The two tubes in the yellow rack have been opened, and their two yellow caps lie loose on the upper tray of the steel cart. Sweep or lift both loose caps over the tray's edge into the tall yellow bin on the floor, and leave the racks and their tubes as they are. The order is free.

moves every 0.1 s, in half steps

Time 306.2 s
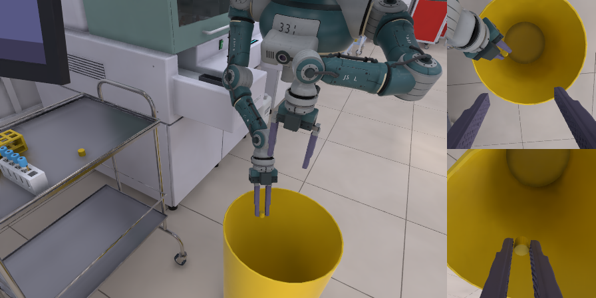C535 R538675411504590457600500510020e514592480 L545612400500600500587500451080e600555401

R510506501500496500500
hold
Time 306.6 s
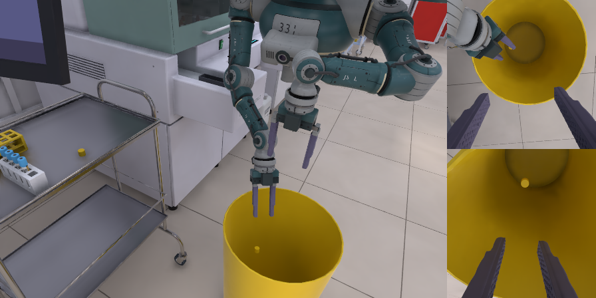C535 R539676411505590457599500512044e515592479 L544612400500600500587500451080e600555401

hold
hold
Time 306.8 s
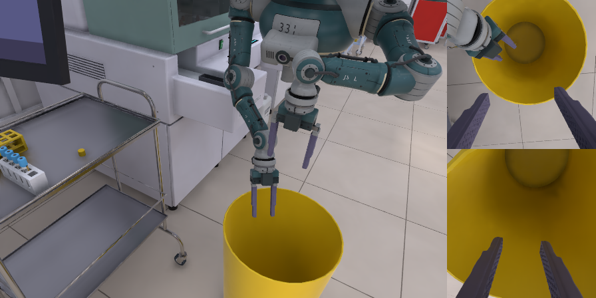C535 R539676411505590457599500512046e515592479 L544612400500600500587500451080e600555401

hold
R479486500500504500500
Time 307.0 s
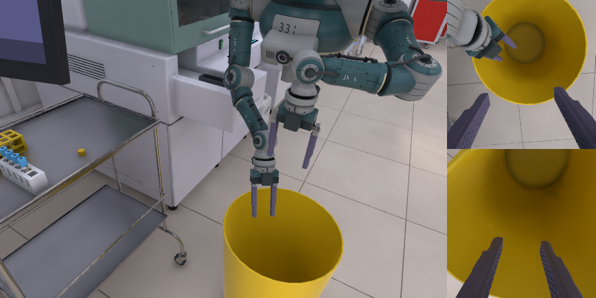C535 R539676411505590457599500511046e515592479 L545612400500600500587500451080e600555401

R456470500497508499500e450504517
R430454498496512500500e428502527
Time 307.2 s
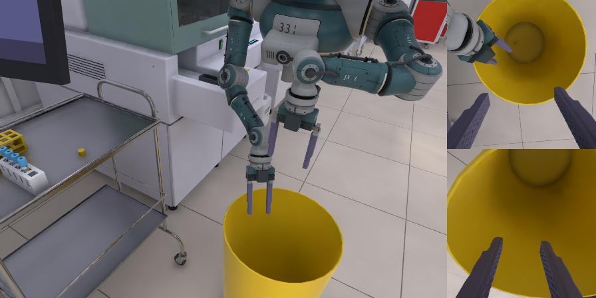C535 R533672411503590456600500508046e511592481 L545612400500600500587500451080e600554401

R416444497496514500500
R407436498495516498500
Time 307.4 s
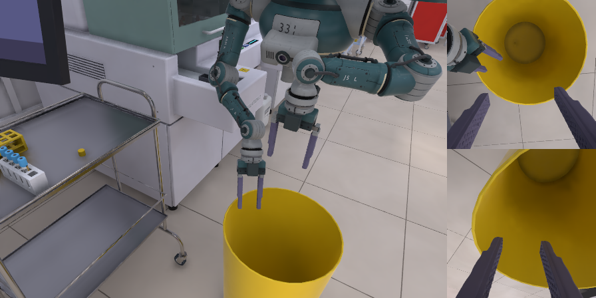C535 R527667411502589455600500504046e503592484 L544612400500600500587500451080e600555401

R404436497493516499500
R402436498494516501500
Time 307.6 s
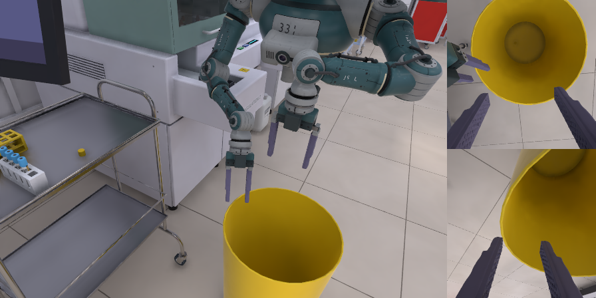C535 R515659411499588452600500497046e496591488 L544612400500600500587500451080e600555401

R405438499494516501500
R405436499494518501500
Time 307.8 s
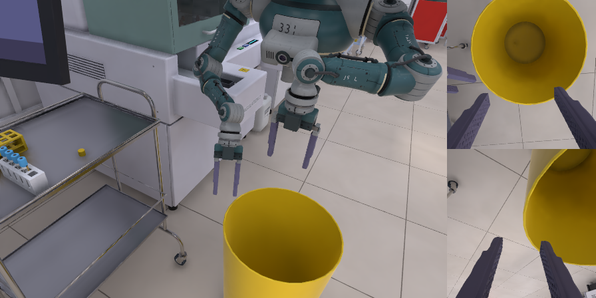C535 R508654411497587451600500493046e490589490 L544612400500600500587500451080e600555401

R403438499494518501500
R403438499494518501500
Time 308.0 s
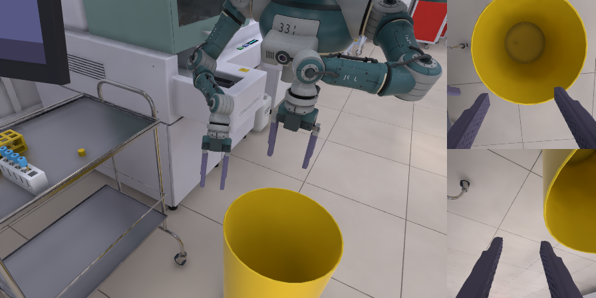C535 R498648411493586449599500487046e485586493 L544612400500600500587500451080e600555401

R402440500494518501500
R404440501494518501500
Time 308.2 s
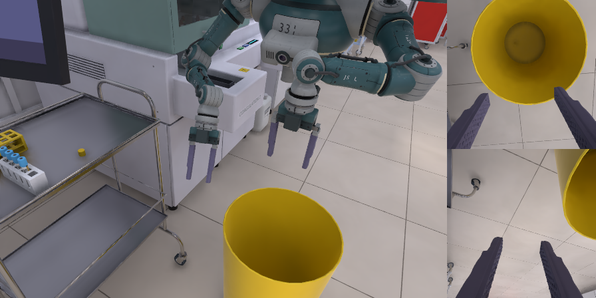C535 R486640411489584448598500479046e480584495 L544612400500600500587500451080e600555401

R401442503494520501500
R400444506495520503500
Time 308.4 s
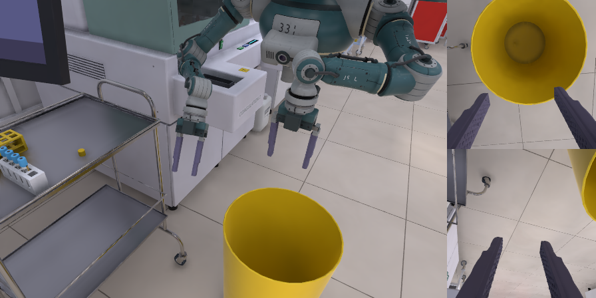C535 R478636411486584447597500474046e476580497 L544612400500600500587500451080e600555401

R400444506495520503500
R398446507495520503500e468464513
